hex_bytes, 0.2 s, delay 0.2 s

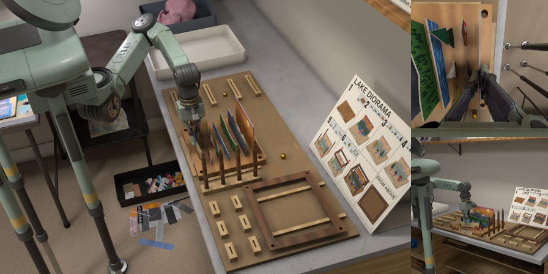R -129 1037 1273, 1 100 -6, -97 0 -26, 2. Base. Camera 1126, -6 63 77, 100 9 0

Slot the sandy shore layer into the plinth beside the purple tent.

7EB7EB88D800800800FFE800800800
